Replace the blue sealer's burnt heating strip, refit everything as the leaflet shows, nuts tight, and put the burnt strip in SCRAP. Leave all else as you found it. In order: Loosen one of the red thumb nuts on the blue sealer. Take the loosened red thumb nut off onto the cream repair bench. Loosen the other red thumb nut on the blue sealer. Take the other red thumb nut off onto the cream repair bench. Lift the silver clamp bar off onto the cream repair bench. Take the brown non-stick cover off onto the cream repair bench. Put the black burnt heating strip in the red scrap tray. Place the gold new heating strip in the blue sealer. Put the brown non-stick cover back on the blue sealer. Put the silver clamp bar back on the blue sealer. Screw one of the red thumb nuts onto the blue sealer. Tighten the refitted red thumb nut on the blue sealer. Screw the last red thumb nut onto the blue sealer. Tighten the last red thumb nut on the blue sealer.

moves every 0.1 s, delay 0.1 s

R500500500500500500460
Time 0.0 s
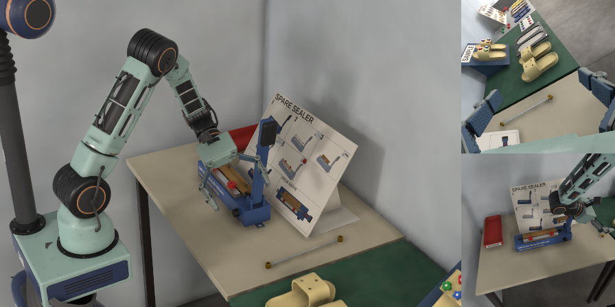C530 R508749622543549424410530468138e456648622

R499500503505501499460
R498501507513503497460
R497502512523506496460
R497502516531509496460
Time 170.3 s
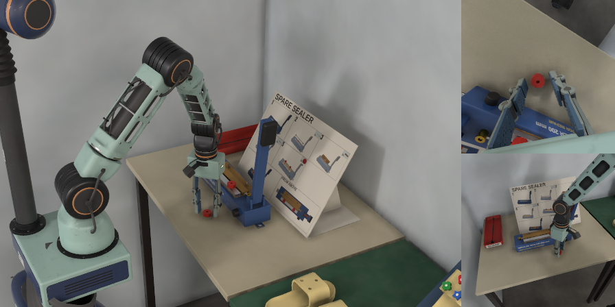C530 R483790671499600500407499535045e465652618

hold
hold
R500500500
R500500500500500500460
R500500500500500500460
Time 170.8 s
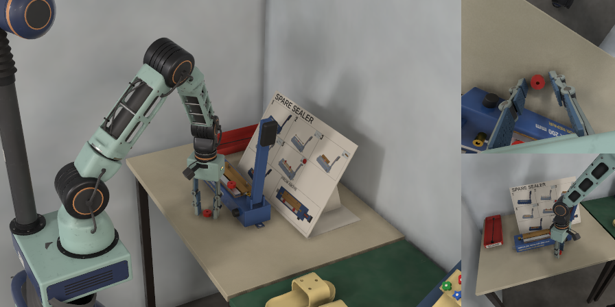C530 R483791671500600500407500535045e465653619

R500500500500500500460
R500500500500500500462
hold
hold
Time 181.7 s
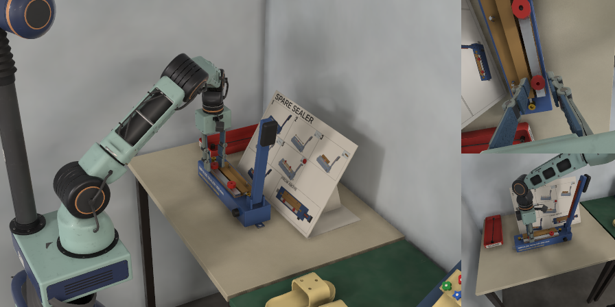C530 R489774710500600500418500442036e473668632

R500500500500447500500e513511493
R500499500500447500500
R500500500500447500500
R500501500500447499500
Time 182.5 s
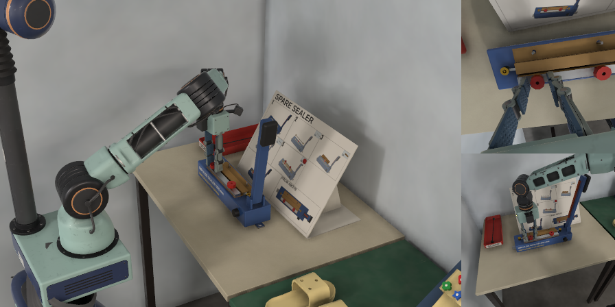C530 R489774711500600500563500422036e483678627

R500500500499447500500e509514497
R500500500500459500500
R500501500500481500500
hold
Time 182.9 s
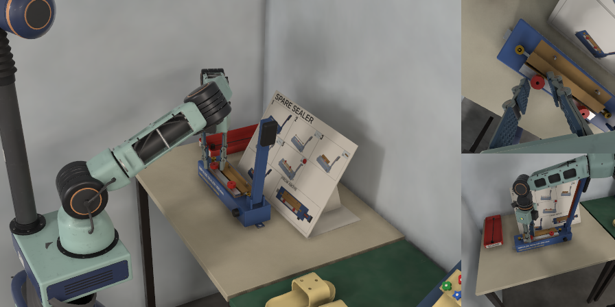C530 R489774711500600500599500485036e487683625

R500500500500500500500
hold
R500500500
R499500500500500500463
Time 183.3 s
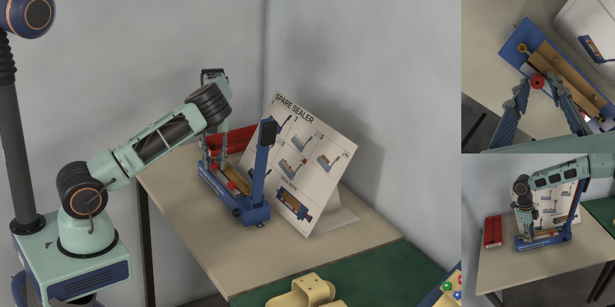C530 R489774710500600500599500489036e487683625

R500500500
hold
hold
hold
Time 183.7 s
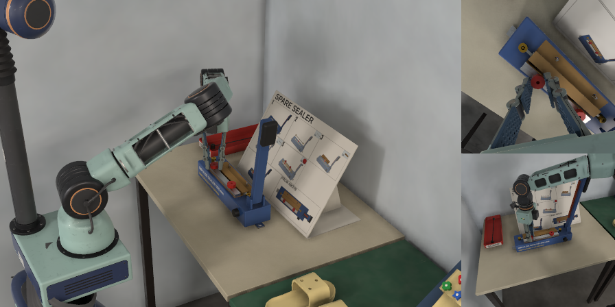C530 R489774711500600500599500489026e487683625

hold
R501500500500512500500
R501500500500534500500
R501500500500549500500
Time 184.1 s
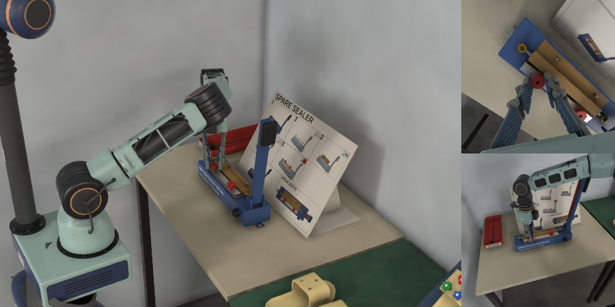C530 R489774711500600500598500482025e487683625

R501500500500553500500e492489503
R501500500501554500500
R501500500501554500500
R501500500500554500500
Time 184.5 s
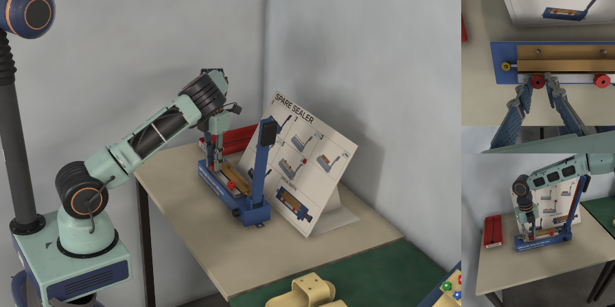C530 R488774711500600500565500424025e483678627

R501500500500555500500e490490504
R501500499500554500500
R501500499500554500500
R501500499500554500500
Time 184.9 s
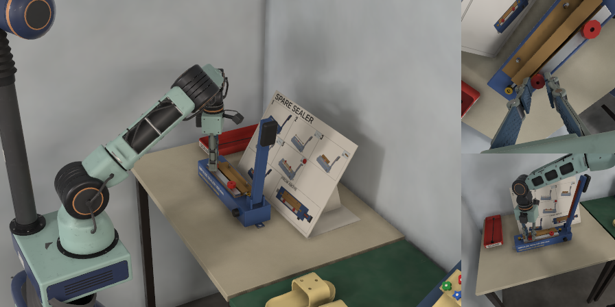C530 R488774711500600500480500402025e478673629

R501500498500554500500
R501500498500554500500
R501500498500554500500e489491506
R500500498500555500500
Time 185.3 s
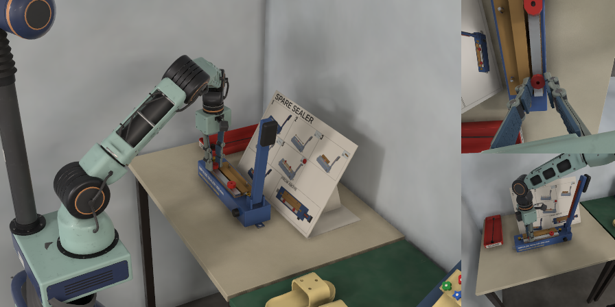C530 R489774711499600500415500447025e473668632

R500500498499554500500
R500500498499554500500
R500500498500554500500
R499500498500555500500e488494506
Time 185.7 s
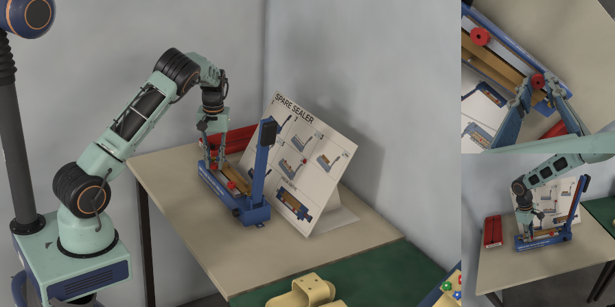C530 R489774711500600500403500526025e467665635

R499500498500555501500
R499500498500554501500
R499500498500554500500
R498500498500554500500
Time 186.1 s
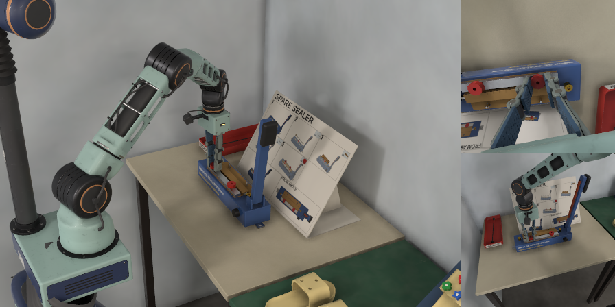C530 R489774711500600500453500588025e462662638

R498500498500553501500
R498500499501554500500
R498500499500555500500
R498500499500554500500
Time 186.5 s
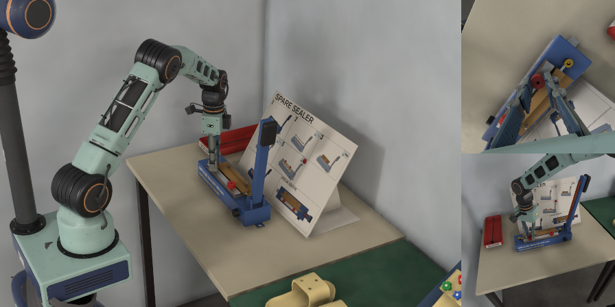C530 R489774711500600500532500595025e456661642

R498500499500554500500e489498506
R498500499500554500500
R498500500501554500500
R498500500500554500500
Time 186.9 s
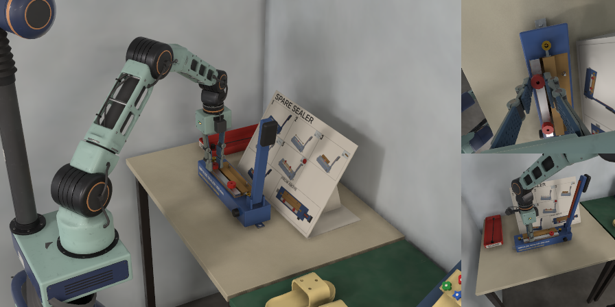C530 R489774711500600500591500541025e450660645

R499500500500555500500
R499500500500542500500
R499500500500519500500
hold
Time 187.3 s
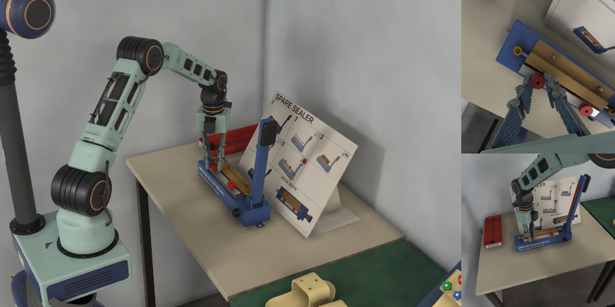C530 R489774711500600500595500467025e445660649

hold
R499500500500499500512
hold
R499500500500500500500
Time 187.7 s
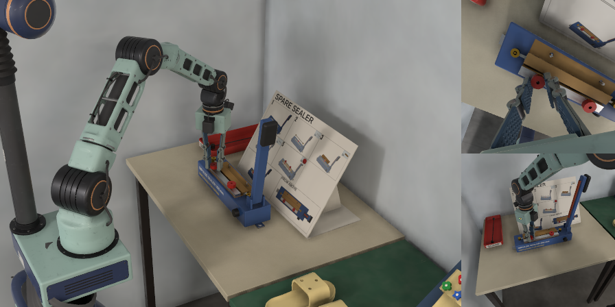C530 R489774711500600500593500464025e444660649

hold
R501500500500496500500
R501500500500477500500
R500500500500457500500
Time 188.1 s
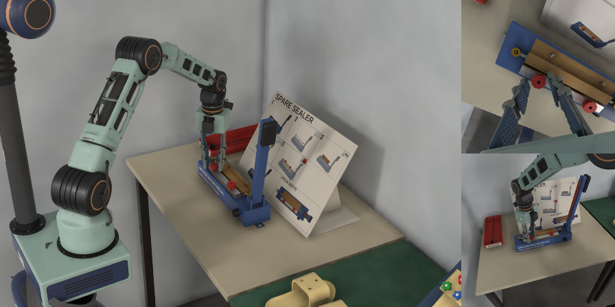C530 R489774711500600500594500466037e444660649

R500499500500449500500
R500499500500447500500e515500490
R501500500500446500500
R501500499500447500500
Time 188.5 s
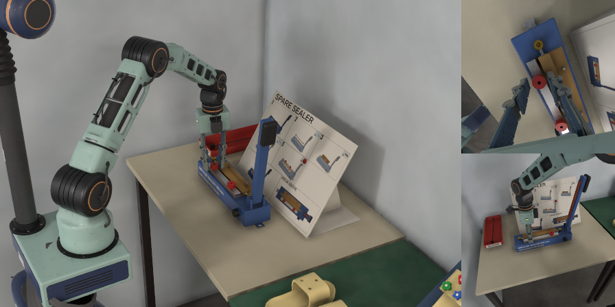C530 R489774711500600500593500537037e449660645

R500500500500447500500
R500500500499447500500
R500500500499447500500
R500500500500447500500e516503491
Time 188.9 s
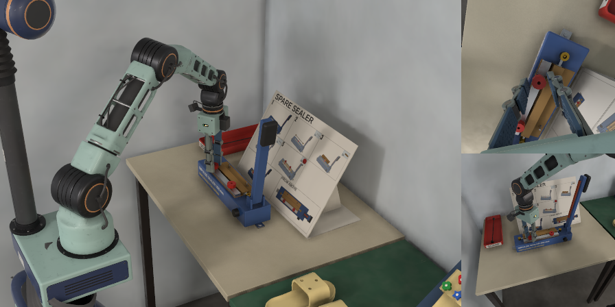C530 R489774711500600500546500589037e455661642

R500500500500447500500
R500501500500447500500
R500501500499447500500
R500500500499446500500
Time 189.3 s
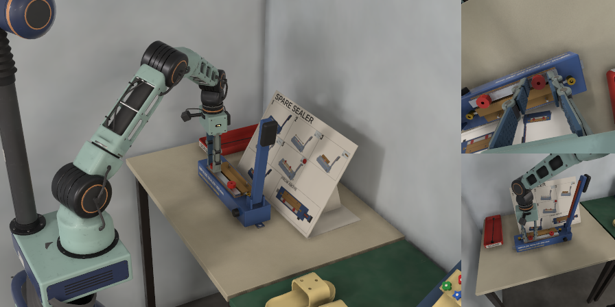C530 R489774711500600500458500591037e461662638

R500500500500447500500
R500500500500446500500e516507491
R500500500499447500500
R501500500499447500500
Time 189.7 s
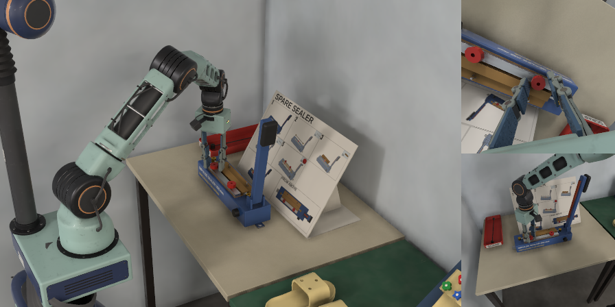C530 R489774711500600500405500530037e467664635

R500500500500447500500
R500500500500447500500
R500500500499447500500
R501500500500448500500e514511493
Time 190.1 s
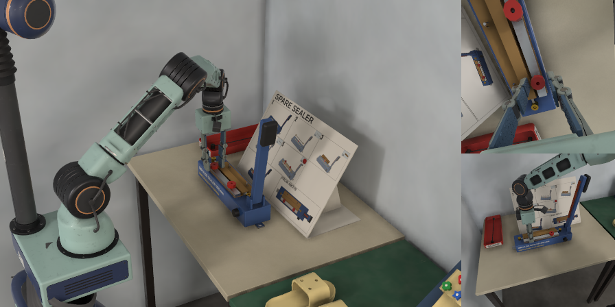C530 R489774711500600500413500451037e473668632

R500500500500446500500
R500500499500446500500
R500501500500447500500
R500501500499448499500e512513495
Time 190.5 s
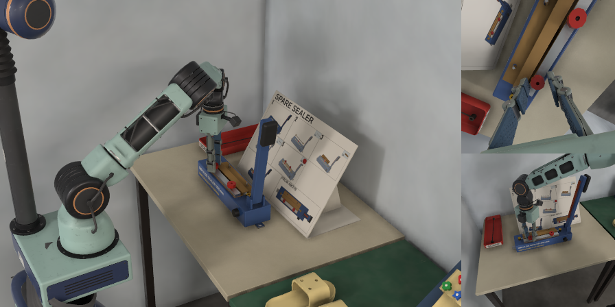C530 R489774711500600500476500403037e478672629

R500500500499447499500
R500500500500446500500
R500500500500446500500
R500500500500446500500
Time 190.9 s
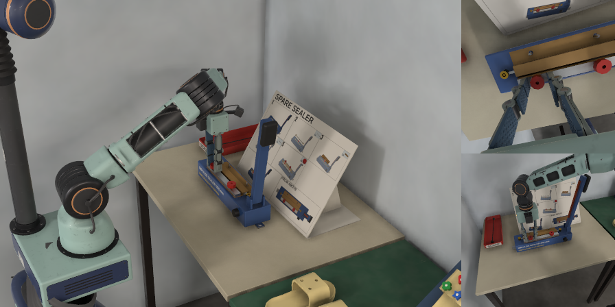C530 R489774710500600500554500416037e483677627

R500500500499448500500e510514496
R500501500499451500500
R501501500500469500500
hold
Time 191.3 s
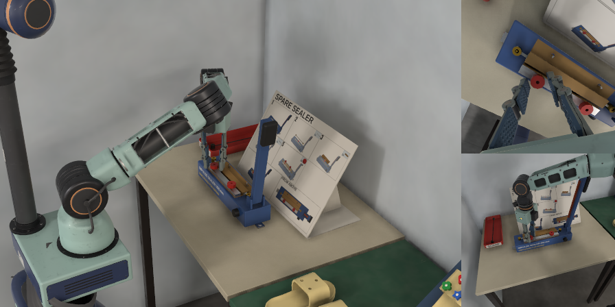C530 R489774710500600500598500479037e487683626

R500500500
hold
R499500500500500500463
hold
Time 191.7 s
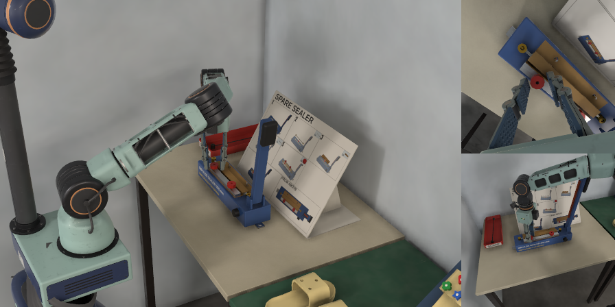C530 R489774711500600500599500489037e487683625

R500500500
hold
hold
hold
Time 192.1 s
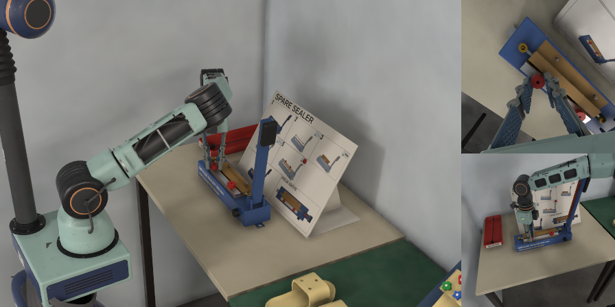C530 R489774711500600500599500489025e487683625

R501500500500504500500
R501500500500523500500
R501500500500543500500
R501500500500551500500e493491503
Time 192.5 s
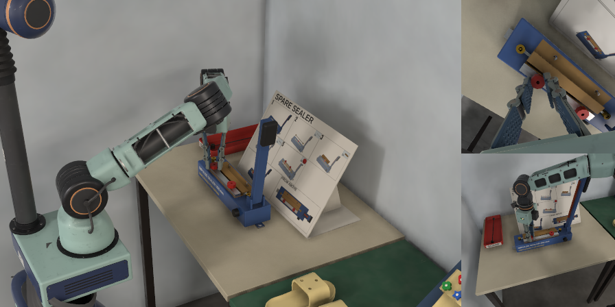C530 R489774711500600500597500474024e486682626

R501500500500554500500
R501500500500554500500
R501500500501554500500
R501500500501555500500
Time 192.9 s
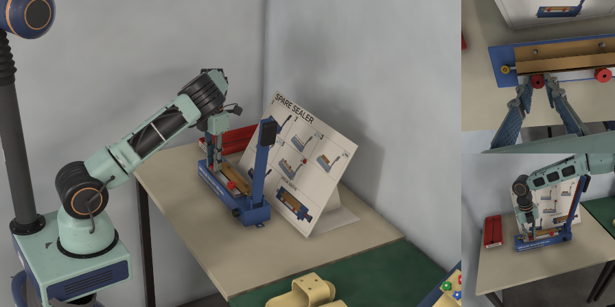C530 R488774711500600500550500413024e482677627

R501500499501554500500e491490504
R501500499501554500500
R501500499501554500500
R501500499501554500500
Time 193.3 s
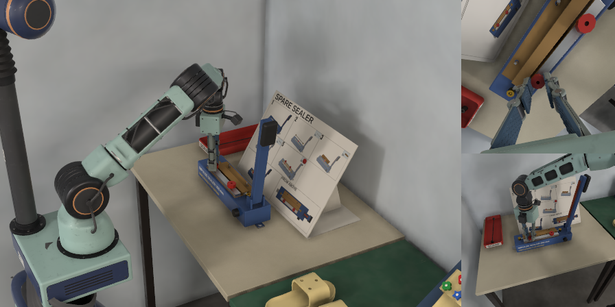C530 R488774711500600500470500405024e478673630

R501500498500554500500
R501500498500554500500
R501500498500554500500e489491504
R500500498500554500500
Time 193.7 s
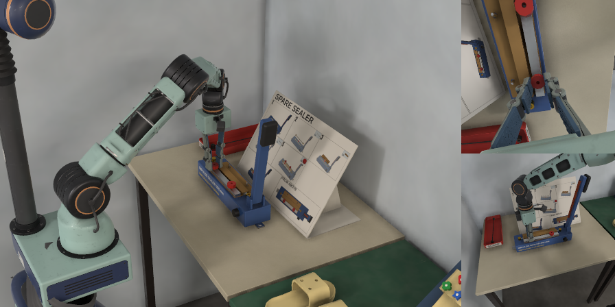C530 R489774711500600500415500448024e472668633

R500500498500554500500
R500500498500554500500
R500500498500554500500
R499500498500554500500
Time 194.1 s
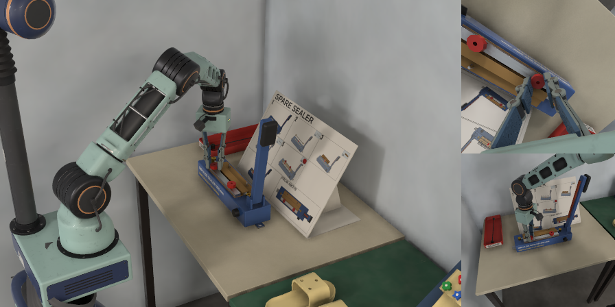C530 R489774711500600500407500536024e467665636

R499500498500553500500e488494505
R499500498500554500500
R498500498500554500500
R498500498500554500500
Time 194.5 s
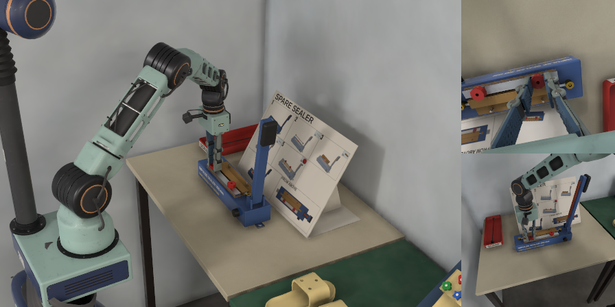C530 R489774711500600500453500588024e461662639

R498500498501554500500
R498500499501554500500
R498500499501554500500
R498500499501554500500
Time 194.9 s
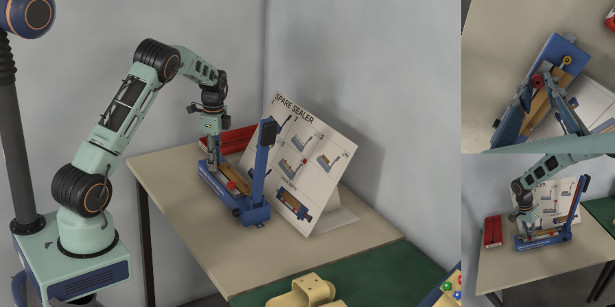C530 R489774711500600500542500591024e455661642

R498500499501554500500e489498506
R498500500501554500500
R498500500501554500500
R498500500501554500500
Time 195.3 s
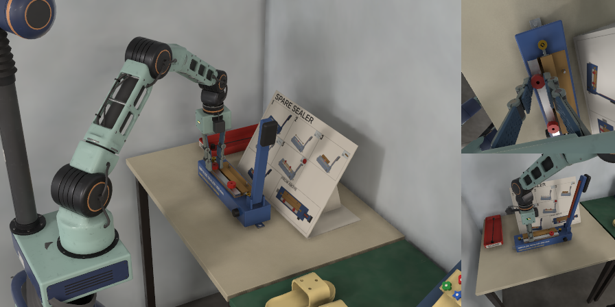C530 R489774711500600500595500531024e450660646

R499500500500550500500
R499500500500530500500
R499500500500511500500
hold
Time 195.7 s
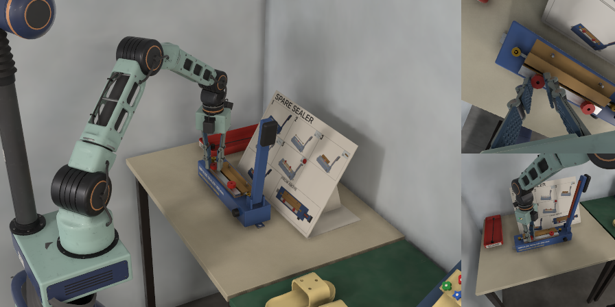C530 R489774711500600500594500465024e445660649

hold
R499500500500499500513
hold
hold
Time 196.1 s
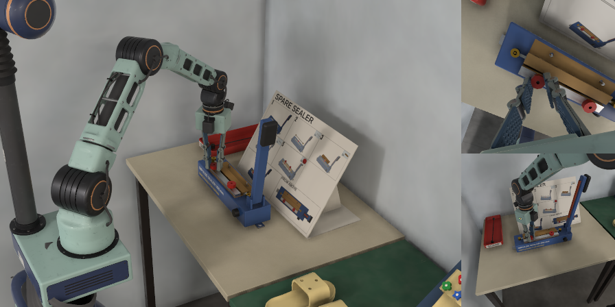C530 R489774711500600500593500464024e444660649

hold
R501499500500497500500
R501499500500478500500
R500500500500457500500
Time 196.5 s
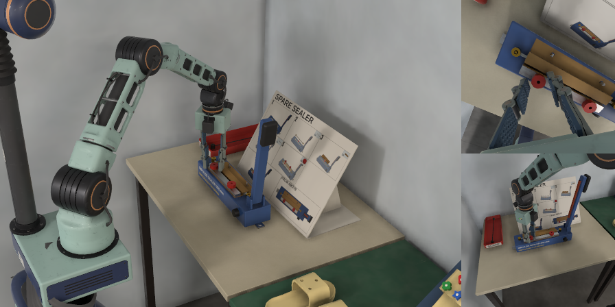C530 R489774711500600500594500466037e445660649

R500500500500448500500
R500500500500447500500
R501500500500447500500
R501500500500447500500
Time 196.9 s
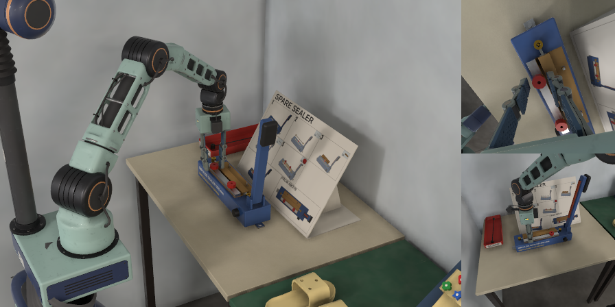C530 R489774711500600500593500537037e449660646

R500500500500447500500
R499500500500447500500
R500500500499446500500
R501500500499447500500
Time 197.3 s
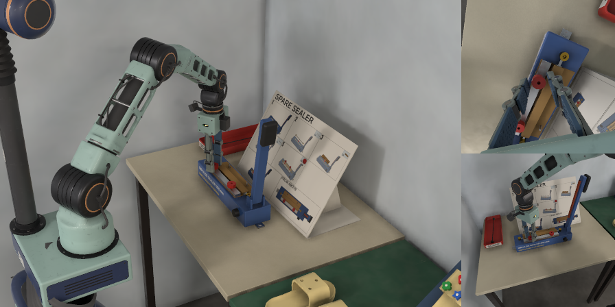C530 R489774711500600500537500593037e454660642

R500500500500447500500e516503491
R500500499500446500500
R500500499500447500500
R500501500499447500500
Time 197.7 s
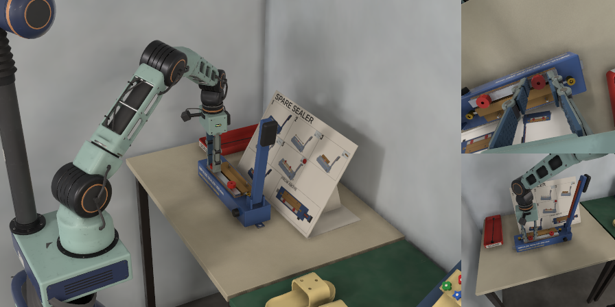C530 R489774711500600500467500594037e461662639

R500500500499446500500
R500500500500447500500
R500500500500448500500e515508491
R500500500500447500500
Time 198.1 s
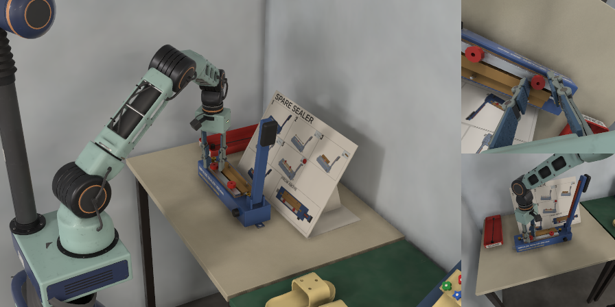C530 R489774710500600500405500531037e466664636

R501500500500447500500
R500500500499447500500
R500501500499447500500
R500501500500446500500
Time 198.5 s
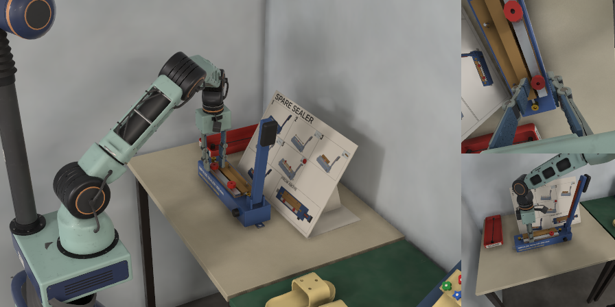C530 R489774710500600500408500461037e472668632

R500500500500447500500e514510493
R500500500500447499500
R501500501500447500500
R500500500499447500500
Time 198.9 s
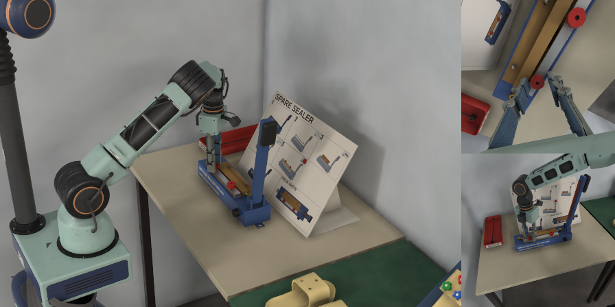C530 R489774711500600500466500406037e478672629

R500500500499447500500e511513495
R500500500500446500500
R500501500500447500500
R500501500500446500500
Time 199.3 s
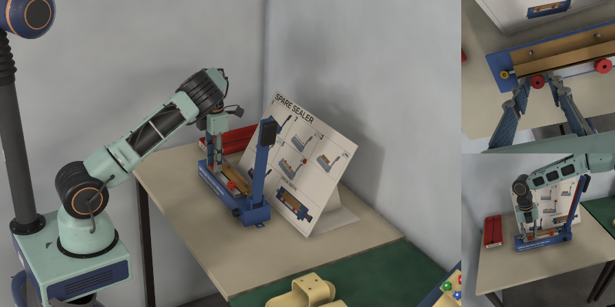C530 R489774711500600500554500416037e482677627

R500500500500447500500e510513495
R500500499500451500500
R500500500500469499500
R500500500500490499500
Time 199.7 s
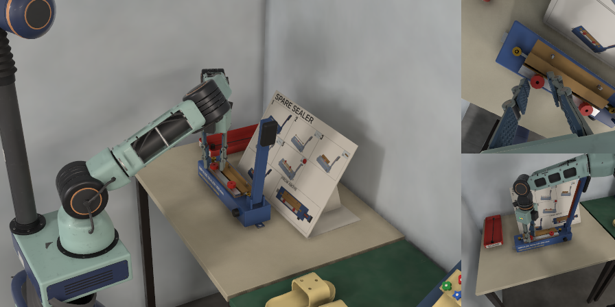C530 R489774710500600500598500480037e486682625

hold
hold
R500500500500500500463
hold
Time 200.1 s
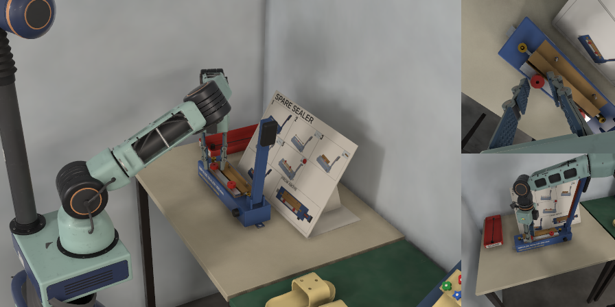C530 R489774710500600500599500489037e486682625

hold
hold
hold
hold
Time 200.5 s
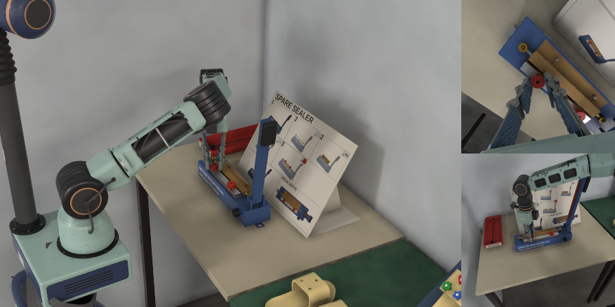C530 R489774710500600500599500489026e486682625

R501500500500504500500
R501500500500523501500
R501500500500543501500e495493503
R501500500500551500500
